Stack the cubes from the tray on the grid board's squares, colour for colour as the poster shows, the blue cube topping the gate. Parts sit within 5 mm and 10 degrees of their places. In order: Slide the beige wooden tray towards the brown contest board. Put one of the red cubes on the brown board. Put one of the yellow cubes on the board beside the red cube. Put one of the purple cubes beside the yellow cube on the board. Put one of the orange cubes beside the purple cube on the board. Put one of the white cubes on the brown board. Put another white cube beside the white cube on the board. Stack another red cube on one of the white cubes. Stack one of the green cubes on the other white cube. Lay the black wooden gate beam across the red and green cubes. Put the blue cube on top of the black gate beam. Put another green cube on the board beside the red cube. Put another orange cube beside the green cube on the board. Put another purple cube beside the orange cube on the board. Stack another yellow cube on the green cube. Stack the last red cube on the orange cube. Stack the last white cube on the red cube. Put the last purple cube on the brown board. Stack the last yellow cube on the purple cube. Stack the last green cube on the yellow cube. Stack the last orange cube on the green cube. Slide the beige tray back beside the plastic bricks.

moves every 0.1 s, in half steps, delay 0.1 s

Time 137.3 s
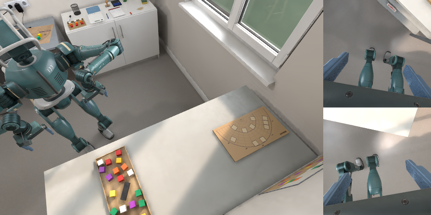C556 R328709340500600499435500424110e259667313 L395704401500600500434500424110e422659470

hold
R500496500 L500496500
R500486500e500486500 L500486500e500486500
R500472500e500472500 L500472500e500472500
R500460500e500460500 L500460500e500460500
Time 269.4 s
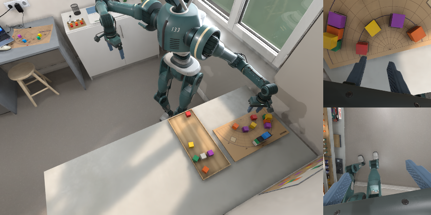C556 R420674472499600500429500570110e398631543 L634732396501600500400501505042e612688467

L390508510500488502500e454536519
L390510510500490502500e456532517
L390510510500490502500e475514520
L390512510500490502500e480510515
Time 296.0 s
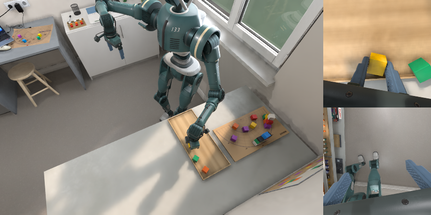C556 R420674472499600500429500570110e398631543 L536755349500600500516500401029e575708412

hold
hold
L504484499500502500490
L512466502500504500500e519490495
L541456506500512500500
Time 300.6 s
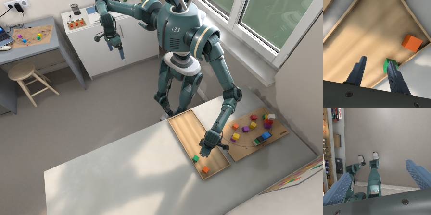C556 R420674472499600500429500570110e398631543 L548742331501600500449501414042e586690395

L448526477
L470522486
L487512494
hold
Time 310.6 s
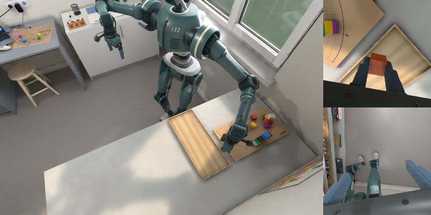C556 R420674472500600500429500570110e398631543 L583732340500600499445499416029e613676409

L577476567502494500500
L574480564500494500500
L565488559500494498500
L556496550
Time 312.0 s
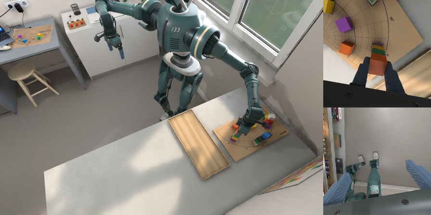C556 R420674472499600500429500570110e398631543 L605731359500600500450500413029e620680433

hold
hold
hold
hold
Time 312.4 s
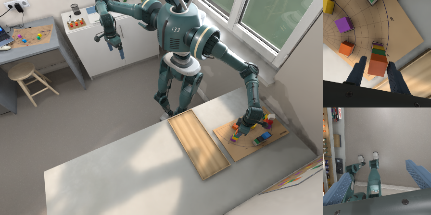C556 R420674472499600500429500570110e398631543 L605731359500600500450500413042e620680433

hold
L500480500
L496460501
L484440504500506500500
L469438509500514500500
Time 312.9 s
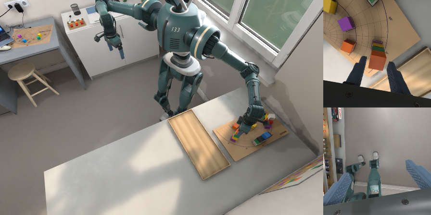C556 R420674472499600500429500570110e398631543 L604724359500600500449500414042e621679432

L443474512500526500500e505488493
L422520518500534500478
L414550521502538500500
L416560521500536500500
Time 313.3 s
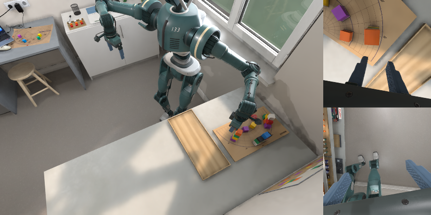C556 R420674472499600500429500570110e398631543 L589725363501600500431500428028e621678431

L416566521500536500500
L420568520500534500500
L430566516500530502500e488506473
L440560515500526502500
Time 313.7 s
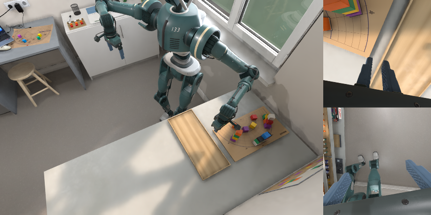C556 R420674472499600500429500570110e398631543 L572740367501600500415501447020e618680426

L459546510500518502500
L478530503498510502500
L492516501
L498506502500500500500
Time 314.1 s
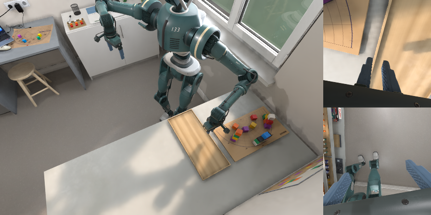C556 R420674472499600500429500570110e398631543 L566747368500600499411500455020e616682424

hold
hold
L500508500
L500518500
L500530500
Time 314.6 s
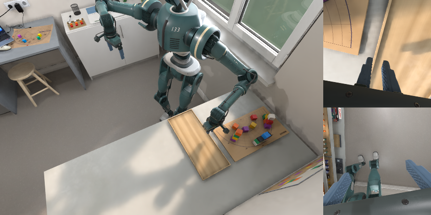C556 R420674472499600500429500570110e398631543 L566748368501600500411500455020e616682424

L500536498
L500534500
L500528500
L500518500
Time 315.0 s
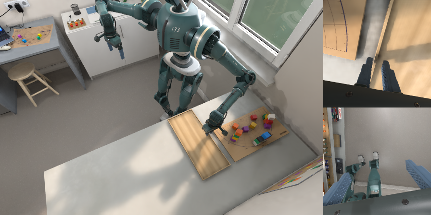C556 R420674472499600500429500570110e398631543 L566755368501600500411500455020e614685424

L500510500
L500506500
hold
hold
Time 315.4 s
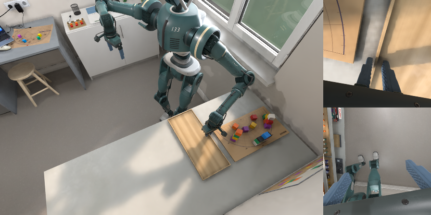C556 R420674472499600500429500570110e398631543 L566757368500600500411500455020e614686424

L500500500500500500480
hold
hold
hold
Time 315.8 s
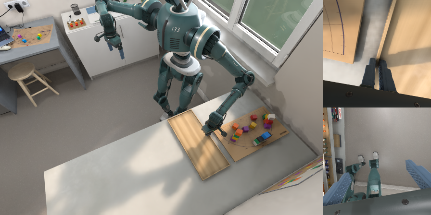C556 R420674472499600500429500570110e398631543 L566758368500600499411500455005e614686424

hold
hold
B503499500
B511496500
B523492500
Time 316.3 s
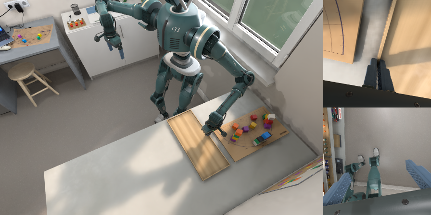C556 R419674472499600500429500570110e396631542 L565758367500600499411500455005e612685423

B535487500
B545483500
B553480500
B558479500
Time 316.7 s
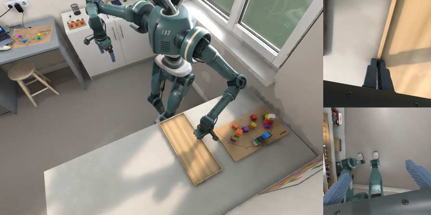C556 R401674464499600500429500570110e378631534 L547758359500600499411500455005e595686415

B560478500
B560478500
B557479500
B551481500
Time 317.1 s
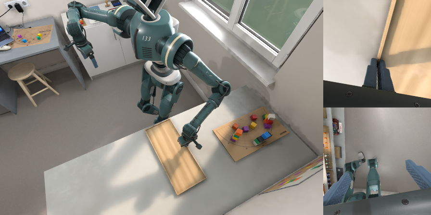C556 R379674453500600500429500570110e360631525 L525758348501600499411500455005e576686406

B543484500
B533488500
B522492500
B510496500
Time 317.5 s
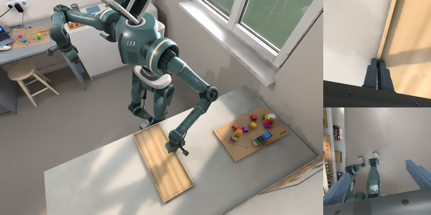C556 R361674445500600500429500570110e339631515 L508758340501600500411500455005e555686396

hold
hold
hold
hold
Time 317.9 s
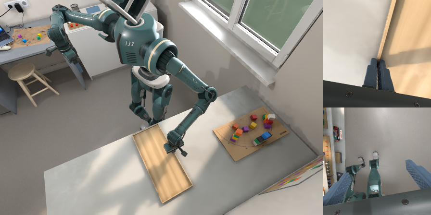C556 R362674445499600500429500570110e339631515 L508758340500600499411500455005e555686396

hold
hold
L495498497
L489496492
L480496485
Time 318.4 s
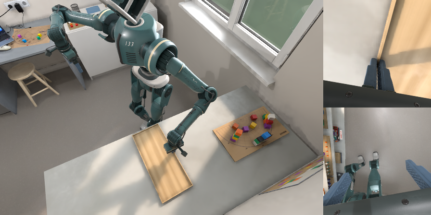C556 R361674445499600500429500570110e339631515 L507757340501600500411500455005e554686395

L470498476
L457498468
L448498461
L436498453
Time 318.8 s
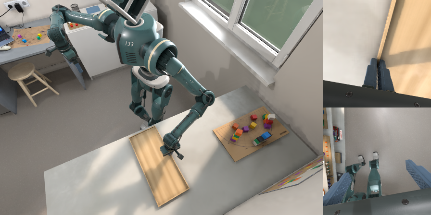C556 R361674445499600500429500570110e339631515 L500757334501600500411501455005e548689388

L427498446
L423498443
L423498443
L423498443
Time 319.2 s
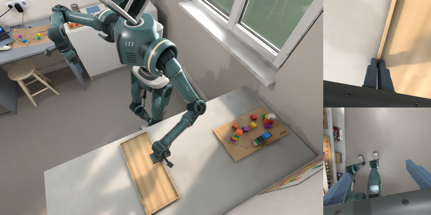C556 R361674445499600500429500570110e339631515 L485757323501600500411501454005e532695376

L423498443
L423498443
L425498442
L432498449
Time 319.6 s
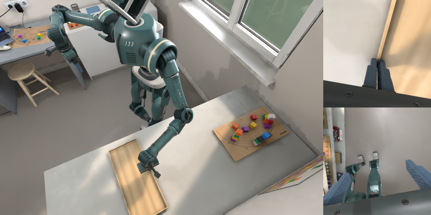C556 R361674445499600500429500570110e339631515 L470757312501600501411501454005e518696369

L441498456
L455498466
L466498473
L475498481
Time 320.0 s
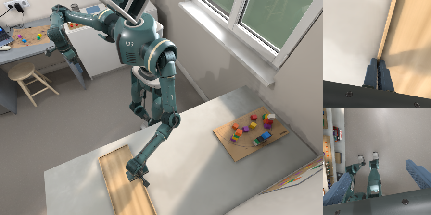C556 R361674445499600500429500570110e339631515 L457758302500600501411501454005e500694362

L484498488
hold
hold
L500500500
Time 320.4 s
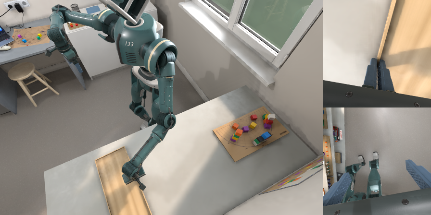C556 R361674445499600500429500570110e339631515 L454758300500600501411500454005e497693361

hold
L500498500500500500516
hold
hold
hold
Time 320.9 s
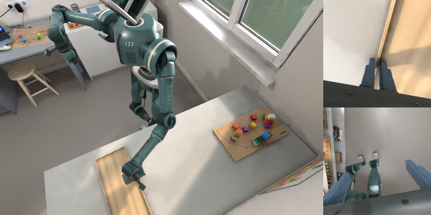C556 R361674445499600500429500570110e339631515 L454757300500600501411500454019e497693361

L500502500
hold
hold
hold
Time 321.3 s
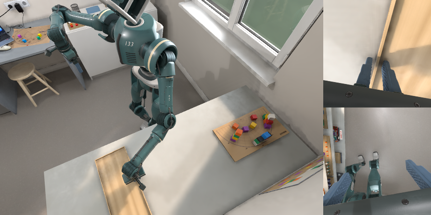C556 R361674445500600500429500570110e339631515 L454757300500600501411500454021e497693361

L500486500
L500468502
L501446510
L503430520
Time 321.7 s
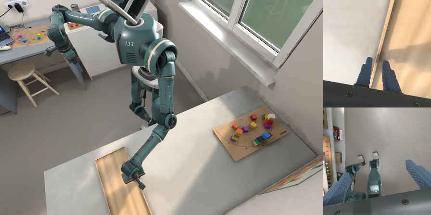C556 R361674445500600500429500570110e339631515 L454753301500600501411500454021e498693360

L503422536e543496502
L503426550500500500539
L504436552
L503450546
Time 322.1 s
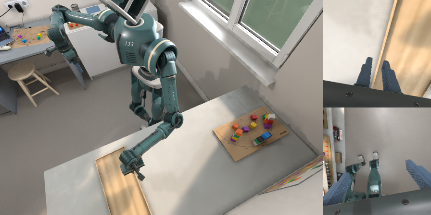C556 R361674445500600500429500570110e339631515 L455737309500600500411500455025e506692361

L501466532
L501478520
L499488510
hold
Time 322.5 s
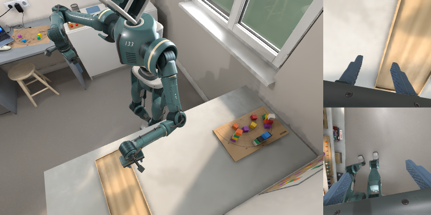C556 R361674445500600500429500570110e339631515 L455730315500600500411500454060e510693362

hold
hold
hold
hold
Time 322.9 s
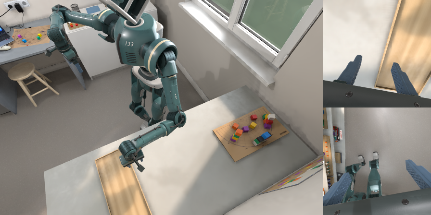C556 R361674445499600500429500570110e339631515 L455730315500600500411500454060e510693362

hold
hold
hold
hold
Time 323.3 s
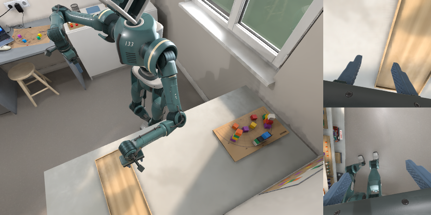C556 R361674445499600500429500570110e339631515 L455730315500600500411500454060e510693362

done
